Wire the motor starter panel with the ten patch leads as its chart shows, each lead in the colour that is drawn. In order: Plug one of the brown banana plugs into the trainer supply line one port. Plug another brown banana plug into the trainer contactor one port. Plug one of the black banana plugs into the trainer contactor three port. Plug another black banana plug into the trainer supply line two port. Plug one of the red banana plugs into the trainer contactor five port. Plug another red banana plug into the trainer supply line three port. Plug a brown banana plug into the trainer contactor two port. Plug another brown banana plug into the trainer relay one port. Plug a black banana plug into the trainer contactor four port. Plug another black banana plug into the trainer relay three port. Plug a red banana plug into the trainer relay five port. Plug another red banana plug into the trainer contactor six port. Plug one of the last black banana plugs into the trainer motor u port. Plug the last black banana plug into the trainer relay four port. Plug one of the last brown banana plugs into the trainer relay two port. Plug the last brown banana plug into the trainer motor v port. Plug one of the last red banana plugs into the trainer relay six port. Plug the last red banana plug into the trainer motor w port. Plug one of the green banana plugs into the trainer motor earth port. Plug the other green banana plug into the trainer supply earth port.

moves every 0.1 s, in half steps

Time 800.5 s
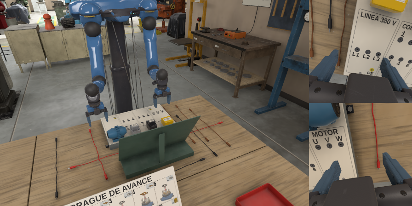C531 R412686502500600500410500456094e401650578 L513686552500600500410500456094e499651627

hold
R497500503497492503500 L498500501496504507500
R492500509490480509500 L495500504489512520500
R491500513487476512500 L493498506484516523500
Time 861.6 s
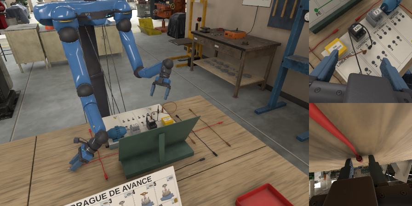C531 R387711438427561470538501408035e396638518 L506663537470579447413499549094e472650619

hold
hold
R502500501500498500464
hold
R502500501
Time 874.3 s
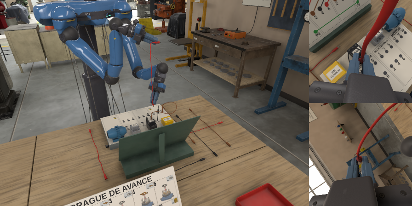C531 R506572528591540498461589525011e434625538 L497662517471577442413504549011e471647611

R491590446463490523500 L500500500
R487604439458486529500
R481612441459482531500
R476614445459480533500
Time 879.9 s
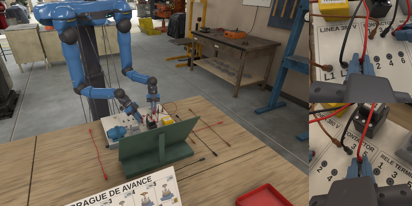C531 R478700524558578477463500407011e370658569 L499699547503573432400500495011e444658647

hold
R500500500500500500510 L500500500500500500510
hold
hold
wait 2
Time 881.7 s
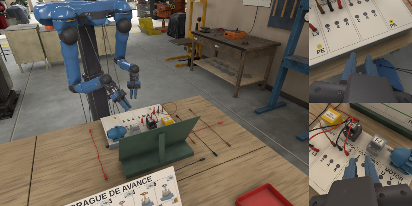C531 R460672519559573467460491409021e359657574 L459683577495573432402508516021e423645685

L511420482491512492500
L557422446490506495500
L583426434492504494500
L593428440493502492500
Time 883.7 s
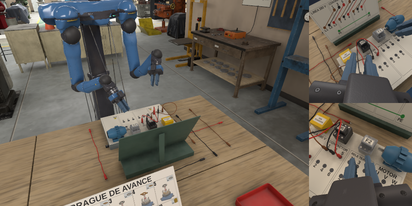C531 R457672512555573460449491414021e363657578 L501643542489563423409525533021e463657633

B527529438
B529531432
B531531428
B531531427
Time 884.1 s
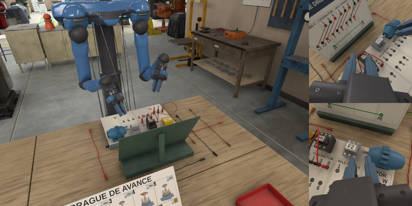C531 R452672501545573449432491427021e374657586 L502644521473563427418525552021e483657619

B530531430
B528529434
B525526441
B521522450
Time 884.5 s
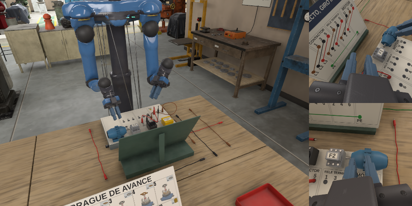C531 R445672491534573441419491442021e385657590 L497644501459563434430524567021e499657600

B516518461
B511512473
B505506486
hold
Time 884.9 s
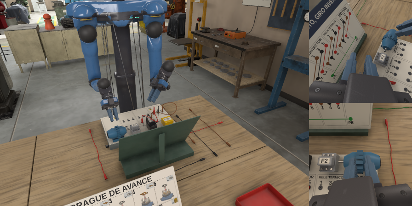C531 R442672488530573439415491448021e390657591 L495644494455563437435524572021e504657591

hold
hold
hold
hold
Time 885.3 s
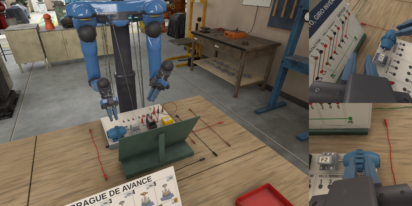C531 R441672489530573439415491448021e390657592 L494644495455563437434525571021e504657592

hold
hold
hold
R498494499502500499540 L501500502501498502515
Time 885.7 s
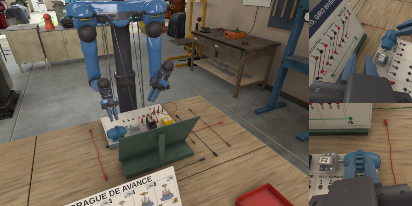C531 R441672489530573439415491448021e390657591 L494644495455563437434524571021e504657592

R495474483508498498540 L514506498503488512500
R494454464513498496540 L529514494509476522500
R495450460513498496540 L543520490512466534500
R494456464513496496540 L551522487514458540500
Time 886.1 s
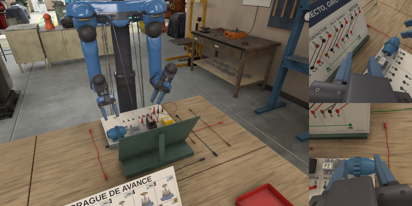C531 R440663482533577446416498446065e396658580 L502647493456559432418504557036e504657595

R496474480508496500536 L554520491514456542500
L552520493512456542500
R499498502500500500500 L552520493512456542500
L554522493510456543500
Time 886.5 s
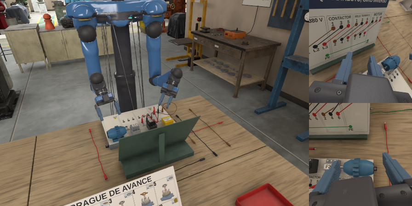C531 R440661480534579449417500445094e398657574 L514652491462552424408470525036e503658598

R500500500 L556524492510458543500
L558524492510458543500
L557524490508456543500
L558526492508456543500
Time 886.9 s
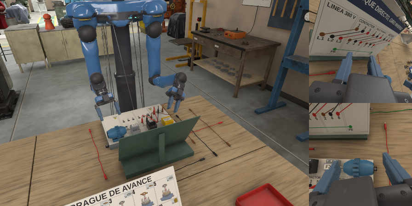C531 R440661480534579449417500445094e398657574 L527658489472547416421440493036e502658601

L559526495508458543500
L559526495506458544500
L559526495505456544500
L561528495505458544500
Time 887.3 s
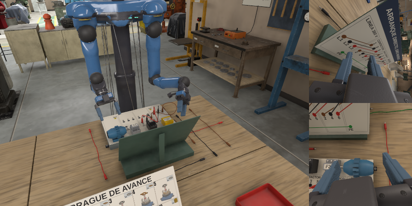C531 R440661480534579449417500445094e398657574 L540664488485544411453418468036e502658601

L562530497505458546500
L562530497505458546500
L562530497505458546500
L562530499503458545500
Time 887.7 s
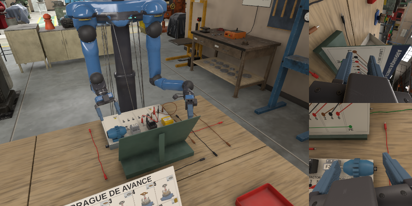C531 R440661480534579449417500445094e398657574 L554671487498544410498410456036e503658599

L560532499503460545500
L561532501501460548500
L561532501501460548500
L563532501501458548500
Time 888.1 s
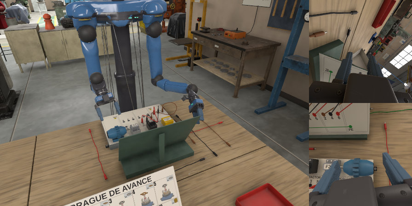C531 R440661480534579449417500445094e398657574 L568678487509546412543418461036e507657596

L561532501501458548500
L559530502499460546500
L559530504499460546500
L560530506499458546500
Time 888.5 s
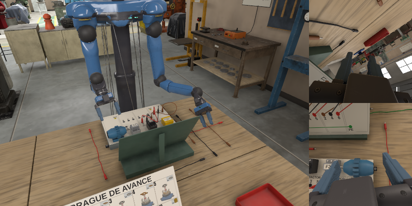C531 R440661480534579449417500445094e398657574 L581685487518551416579441481036e512657592

L560530506497458547500
L560530506497458547500
L557528504496458545500
L557530504496458543500
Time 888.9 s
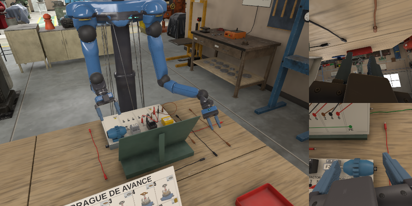C531 R440661480534579449417500445094e398657574 L595692488525556421596473511036e518655587

L554530505495460541500
L547528503496464537500
L539526499498470528500
L529524498497478520500
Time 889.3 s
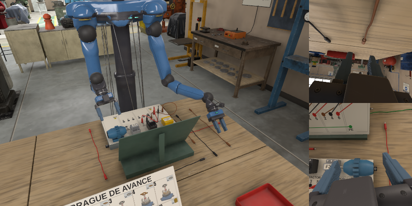C531 R440661480534579449417500445094e398657574 L605698488530561427593498536036e525652582

L514516498
hold
hold
L498498501500500500500
